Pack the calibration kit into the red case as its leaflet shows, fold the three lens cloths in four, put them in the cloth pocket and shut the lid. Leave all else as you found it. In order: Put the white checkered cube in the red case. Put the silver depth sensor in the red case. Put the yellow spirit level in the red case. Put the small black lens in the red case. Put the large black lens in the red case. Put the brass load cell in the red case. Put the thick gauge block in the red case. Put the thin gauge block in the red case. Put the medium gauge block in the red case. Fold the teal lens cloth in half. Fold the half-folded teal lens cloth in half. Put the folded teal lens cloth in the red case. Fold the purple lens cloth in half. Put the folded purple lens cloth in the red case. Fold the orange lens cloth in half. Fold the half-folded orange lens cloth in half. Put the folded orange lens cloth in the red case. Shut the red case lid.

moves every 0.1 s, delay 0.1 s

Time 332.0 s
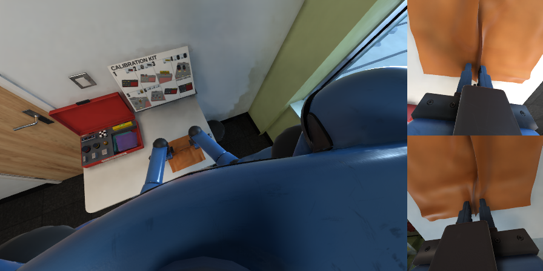C566 R485736334500600501461500592019e534650276 L440735315500600500539500408017e442650240 E478566

R500502500500500500497 L500503499500500500497
hold
R501502500500500500497 L500503499500500500497
hold
R500502500500500500497 L500503499499500500497
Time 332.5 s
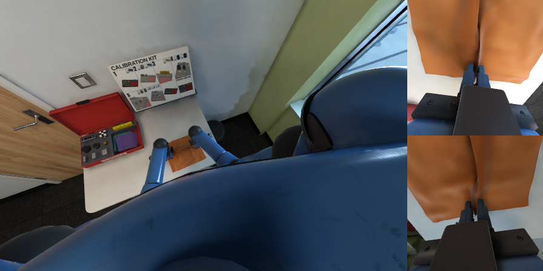C566 R485736334500600500461500592013e534650277 L440735315499600500539501408010e442650239 E478566

hold
R501502499499500500497
R501503499
L500502500500500499500
R500503500500500500500 L500503500
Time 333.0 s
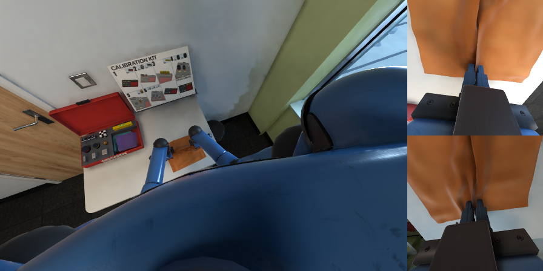C566 R486736334500600500461500592009e534650277 L440735315499600500539500408006e442650240 E478566

R500502500
L499503500500500500497
hold
hold
L500503499500500500507
L500503499500500500497
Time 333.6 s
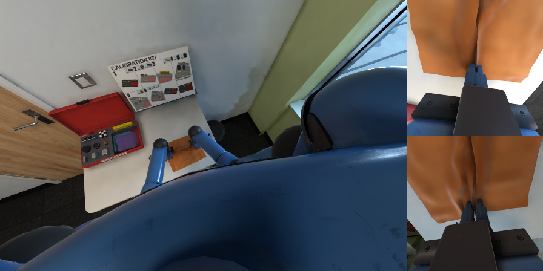C566 R485735334500600500461500592009e534650277 L440735315500600500539500408003e442650239 E478566

hold
hold
R501498500500500500497 L500499500500500500506
R501494500 L500494500
R500488501 L499488500
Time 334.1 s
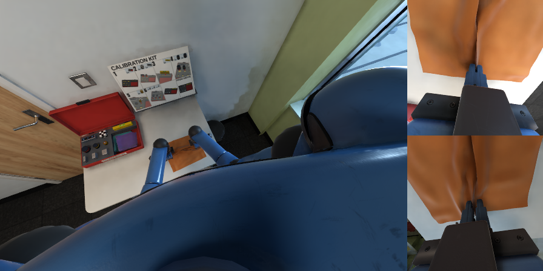C566 R486735333500600500461500592006e535650276 L440735314499600500539500408002e442650238 E478566

R500484501500500500497 L499484500
R500480501 L499481501
R500478501 L499478501
R499477502 L499477502
R498478502499500500506 L498478503
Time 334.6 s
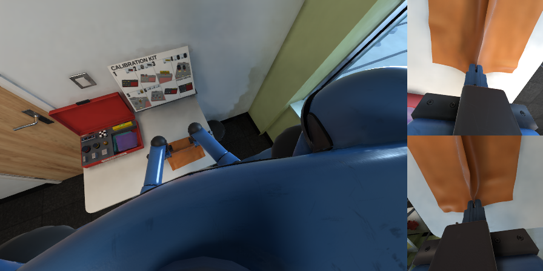C566 R486726334500600500461500592003e536651274 L440726315500600500539501408003e442651236 E478566

R497479503 L497479503499500499500
R496480504 L496480503
R494482505 L494482505
R492483506500501500500 L492483507
R489483508 L488483509
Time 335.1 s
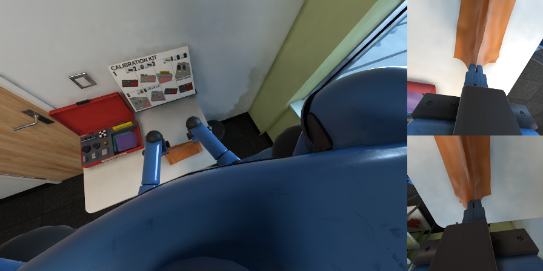C566 R483713336500600500461500592003e535650276 L437714317500600500539499408003e442650238 E478566

R486484511 L485484511
R484486513 L483487512500501500500
R484489512500501500500 L482489513
R485491511 L484491512
R487492510 L486492510
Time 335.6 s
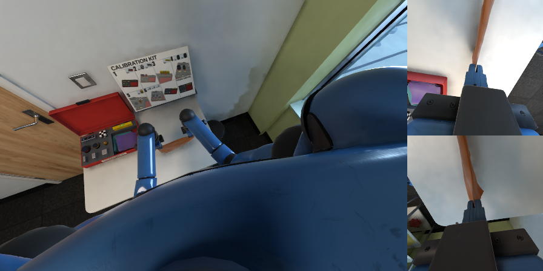C566 R475706342500600500462500593003e528648283 L428706323501600500538500407003e440649245 E478566

R489494508 L489494507
R492496505 L492496506
L496498503
hold
hold
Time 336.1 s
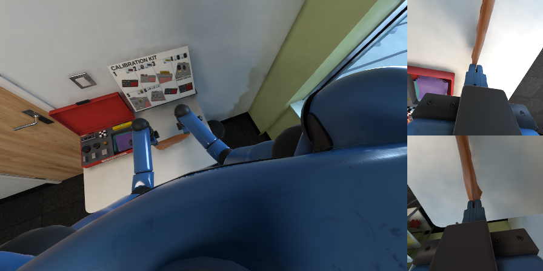C566 R471703345500600500462500593003e525647286 L424704326501600500538499407003e439648248 E478566

hold
R500500500
hold
hold
hold
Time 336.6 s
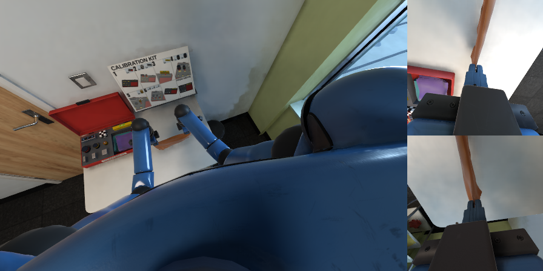C566 R471704345500600500462500593003e525647286 L424704326500600500538500407003e438648248 E478566

hold
hold
hold
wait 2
R501502499 L500502499
R501505497 L501505497
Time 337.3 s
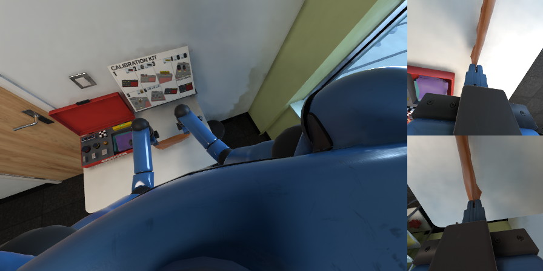C566 R471704345500600500462500593003e525647286 L424704326500600500538500407003e439648248 E478566

R502507496 L502507496
R502508495 L502508495
R503509493 L503509493
R504509491 L504510491
R504509490 L504509489
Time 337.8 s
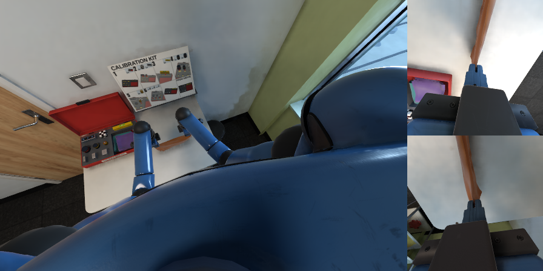C566 R472708342500600500462500593003e527648283 L425708324501600500538500407003e439649245 E478566

R505508487 L505508487
R506507484 L506507484
R507507482 L507506482
R508506481 L508506480
R508506480 L508506480
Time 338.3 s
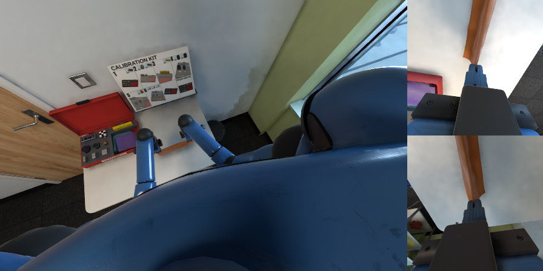C566 R476713334500600500462500593003e533650277 L428713315500600500538500407003e441651235 E478566

R508507481 L508507481
R507508482 L507508482
R507509483 L507509483
R507510483 L507510483
R507511484 L507511484500501500500
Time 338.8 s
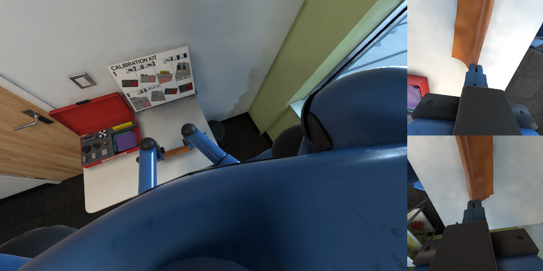C566 R480717324500600500463500593003e539651270 L433717305500600500538500408003e443651226 E478566

R507512484 L506512484
R506512484 L506513484
R505513486 L506513486
R505514488 L505513487
R505513489 L504513489
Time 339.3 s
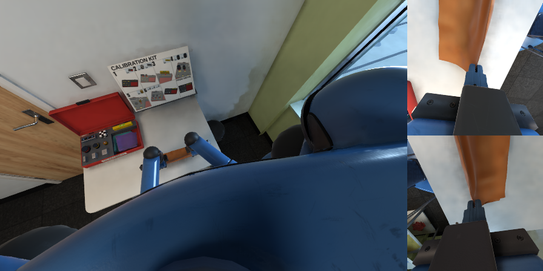C566 R483723317500600500462500593003e543651266 L436723298500600500537500407003e443651219 E478566

R504512490 L504513491
R503512492 L504511492
R503510494 L503510493
R502508494 L502509494
R502507495 L501507496
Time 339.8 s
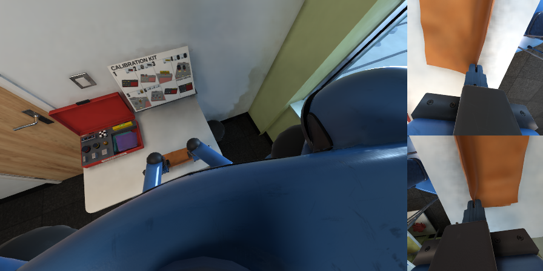C566 R485730311500600500462500593003e546651264 L438731292500600500537500407003e443650215 E478566

R501506497 L501505497
L501503498
hold
hold
hold
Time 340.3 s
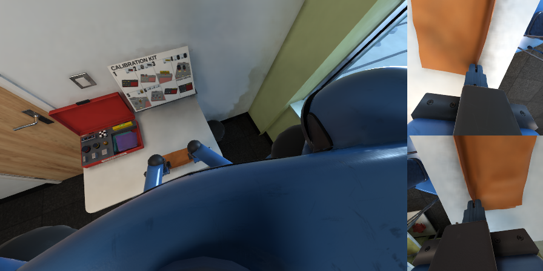C566 R485732310500600500462500593003e546651264 L438733291500600500537500407003e443650215 E478566

R501500500500500500525 L500499500500500500525
hold
L500500500
hold
hold
hold
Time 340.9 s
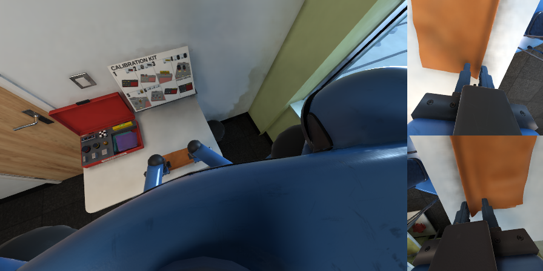C566 R485732310500600500463500593028e546651264 L438733291500600500537500407028e443650215 E478566

hold
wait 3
R500498499 L501497498
R501496497 L501494496
R501494496 L502491495
R502493496 L502489495
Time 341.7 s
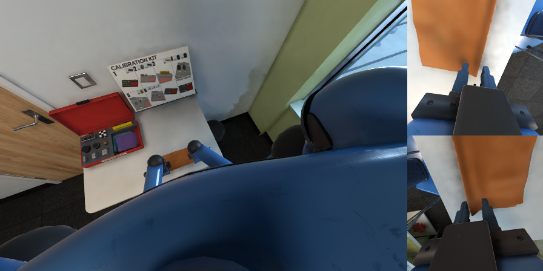C566 R486731309500600500462500593028e547651263 L439730290500600500537500407028e444650213 E478566

R502492496 L502487495
R501490496 L502484497
R501488497 L501481500
R501487498 L501480501500499500500
R501486499 L503484504500494500500
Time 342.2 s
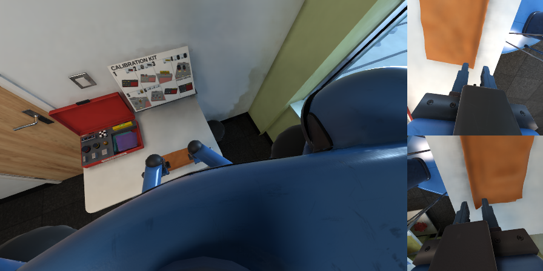C566 R487725307500600500462500593028e550651261 L440721289500600500538500407028e443650210 E478566

R500484500 L504490506500489500500
R503483502 L504494507500486500500
R507484503 L505497507499483500500
R511488504 L506499509500481500500
R515492505 L506499509500481500500
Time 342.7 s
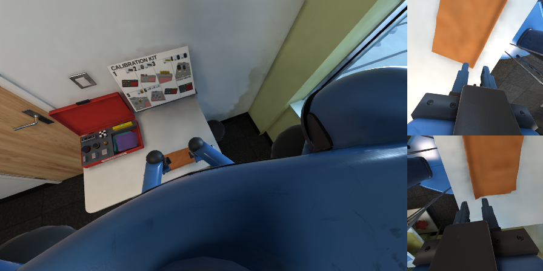C566 R489717309500600500462500593028e552650259 L442718293500600500562500422028e443650213 E478566

R517495506 L506500509500481500500
R517497506 L506500509500481500500
R517498506 L507501509500481500500
R517498506 L507501509500481500500
R517498506 L507501509500481500500
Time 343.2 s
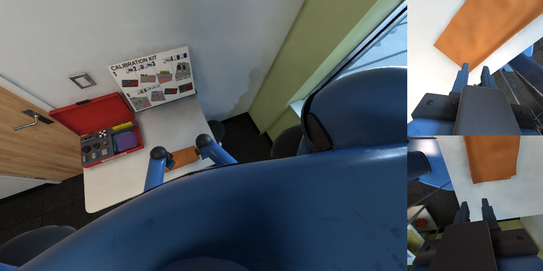C566 R499715312499600500462500593028e554650255 L446718298500600500586500450028e442651219 E478566

R518498506 L507501509500482500500
R518498506 L507502509500482500500
R517499507 L508503510500481500500
R517499507 L509503510500481500500
R517498506 L509503510500481500500
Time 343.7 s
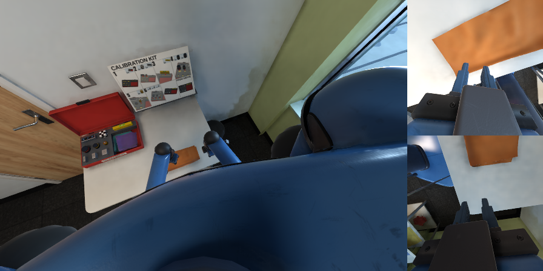C566 R508714316499600500462500593028e554649250 L450719303500600500599500484028e442651225 E478566

R517498506 L509504510500482500500
R516498506 L509504510501483499500
R515498505 L508504508501484499500
R513498504500500499500 L508504507500486500500
R512499504 L507503507500487500500
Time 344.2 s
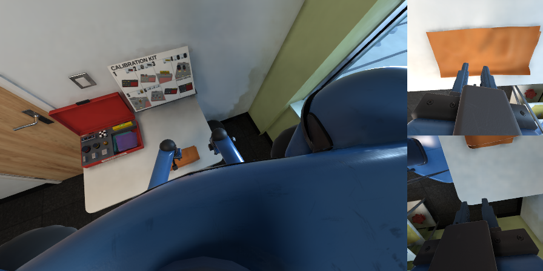C566 R517713318500600500462500593028e552649247 L455722308500600500599500516028e443651230 E478566

R511499504 L506503506500488500500
R509499503 L505503505500490500500
R508499502 L504502504500492500500
R507499502 L504501503500494500500
R505499501 L503501502500495500500
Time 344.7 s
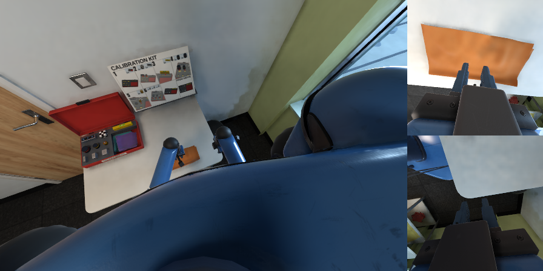C566 R522713320500600500462500593028e551648246 L458723311500600500594500533028e444651233 E478566

R502500501 L502501501500497500500
hold
hold
hold
L499503500500500500532
L499508500
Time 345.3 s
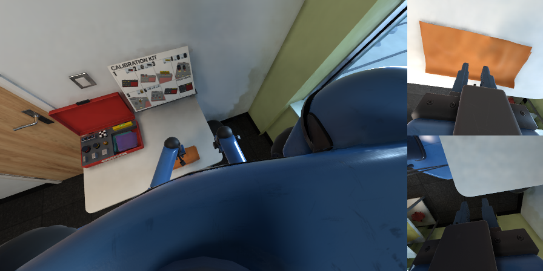C566 R522713320500600500462500593028e550648246 L458724311500600500593500536028e444651234 E478566

L499512500
L499514499
L499515500
L499515500
L499513499
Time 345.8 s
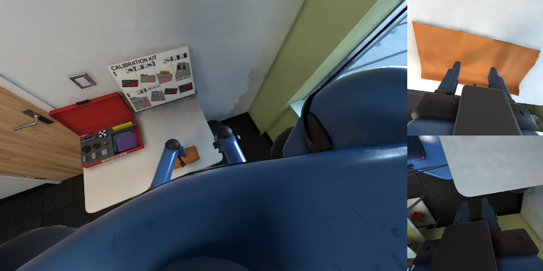C566 R522713320500600500462500593028e550648246 L457730311500600500593500536060e444651235 E478566

L500509499
L500504500
L500501500
hold
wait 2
L500501500
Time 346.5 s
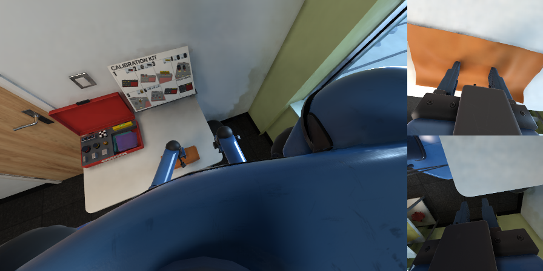C566 R522713320500600500462500593028e550648246 L457735311500600500593500536060e444651236 E478566

hold
L500501500
hold
L500501500
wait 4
L500501499500500500497
hold
L500502500
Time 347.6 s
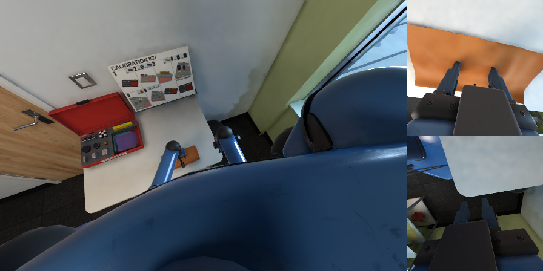C566 R522713321500600500462500593028e550648246 L457735311500600500593500536060e444651237 E478566

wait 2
L500501499
hold
L500501500500500500497
hold
L500502499500500500497
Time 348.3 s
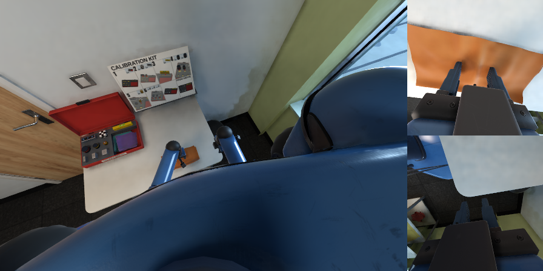C566 R522713320500600500462500593028e550648246 L457735311500600500593500536054e444651236 E478566

hold
L500501499500500500497
hold
L500502500500500500497
hold
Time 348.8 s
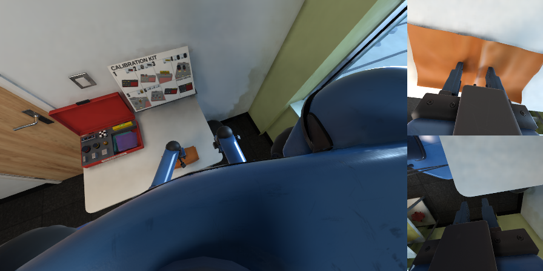C566 R522713320500600500462500593028e550648246 L457735311500600500593500536046e444651236 E478566

L500501499500500500497
hold
L500501500499500500497
hold
L499502500500500500497
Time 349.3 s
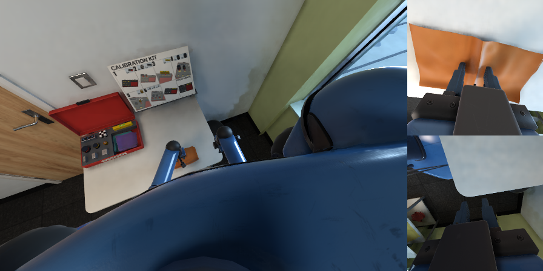C566 R522713320500600500462500593028e550648246 L457735311500600500593500536040e444651237 E478566

hold
L500501499500500500497
hold
L500502500500500500497
hold
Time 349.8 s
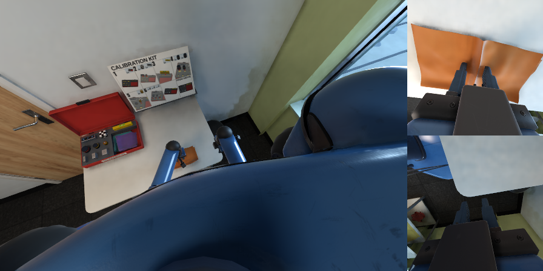C566 R522713320500600500462500593028e550648246 L457735311500600500593500536032e444651237 E478566

L500502499500500500497
hold
L500502499500500500497
hold
L499503499500500500497
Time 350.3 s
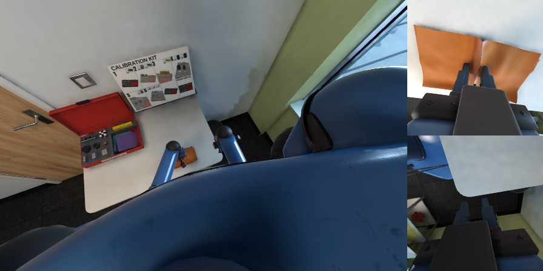C566 R522713320500600500462500593028e550648246 L457735311500600500593500536026e444651236 E478566

hold
L500502499499500500497
hold
L500502500500500500497
hold
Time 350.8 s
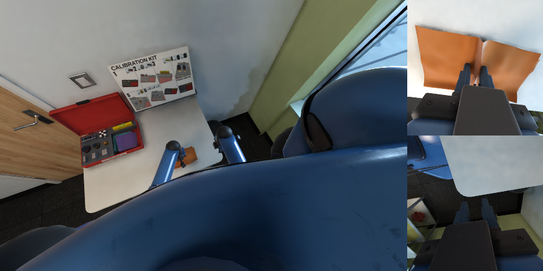C566 R522713320500600500462500593028e550648246 L457735311500600500593500536019e444651237 E478566

L500502499500500500497
hold
L500502499500500500497
hold
L499502499500500500497
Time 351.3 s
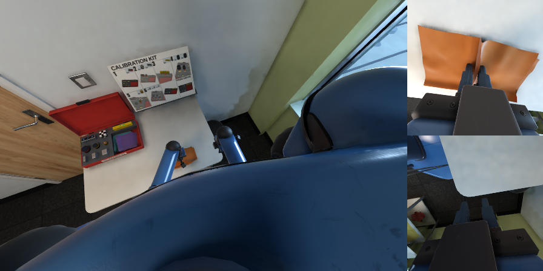C566 R522713320500600500462500593028e550648246 L457735311500600500593500536014e444651236 E478566

hold
L500502499500500500497
hold
L499502499499500500497
hold
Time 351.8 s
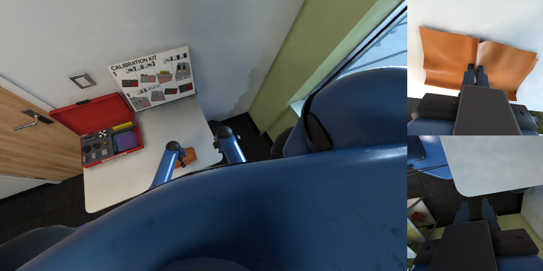C566 R522713320500600500462500593028e550648246 L457735311500600500593500535004e444651237 E478566

hold
hold
hold
L500503500
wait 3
L500498500500500500497
L499495500
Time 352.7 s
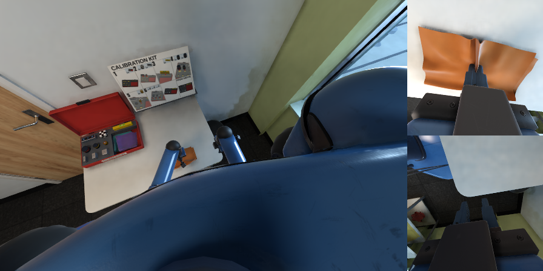C566 R522713320500600500462500593028e550648246 L457735311500600500593500535004e444651237 E478566

L499491500
L500487500500499500506
L500484501
L500482501
L499480501
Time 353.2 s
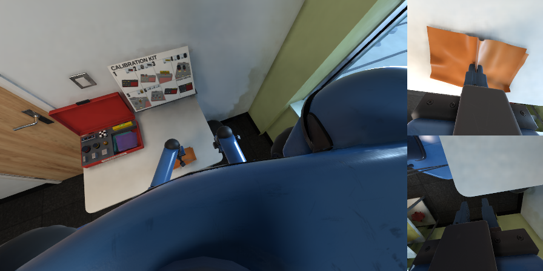C566 R522713320500600500462500593028e550648246 L457727311500600500593500536003e444651235 E478566

L499478502
L499475503
L499474504
L498474507500500501500
L496475511
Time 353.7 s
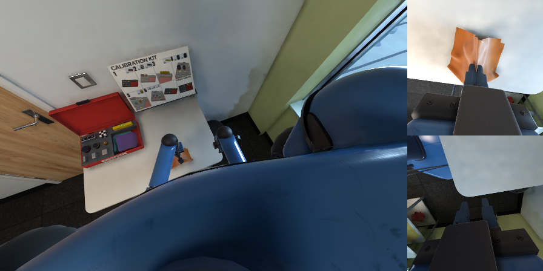C566 R522713320500600500462500593028e550648246 L457715313500600500593500536003e444651234 E478566

L495479515500500500500
L494482519
L493486522
L492490524
L492492525
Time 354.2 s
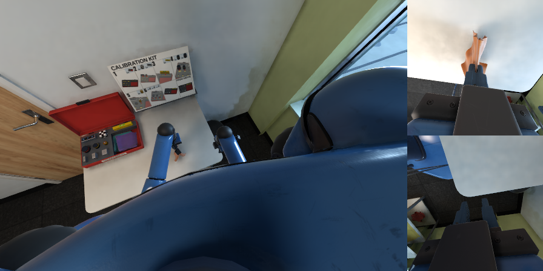C566 R522713320500600500462500593028e550648246 L453705324500600500593500536003e445649245 E478566

L493493525
L493495525
L493496526
L493496525
L493497523500499500500
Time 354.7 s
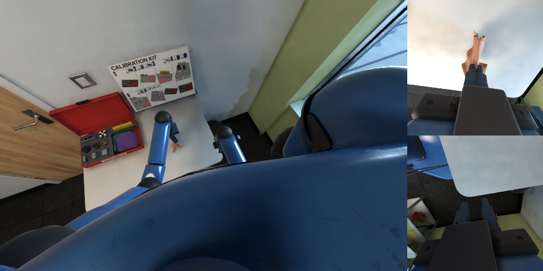C566 R522713320500600500462500593028e550648246 L449702338500600500593500536003e444645259 E478566

L494498520
L495498518
L496498515501499500500
L497499513
L497499510
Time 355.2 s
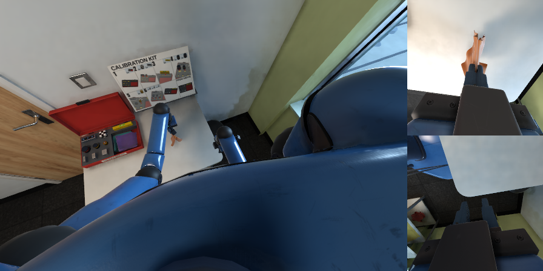C566 R522713320500600500462500593028e550648246 L446702348500600500593500538003e444641268 E478566

L497499508
L499500504
hold
hold
hold
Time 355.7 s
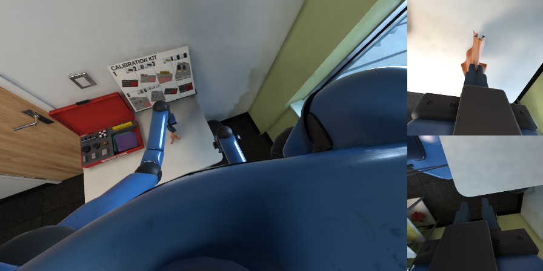C566 R522713320500600500462500593028e550648246 L446701350500600500593500538003e444640270 E478566

hold
hold
hold
hold
hold
hold
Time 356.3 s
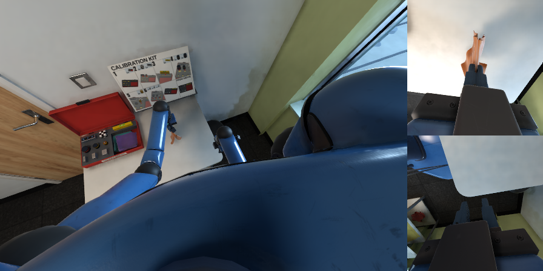C566 R522713320500600500462500593028e550648246 L446701350500600500593500538003e444640270 E478566

B502507500
B507520500
B511535500
B515545500
B517551500
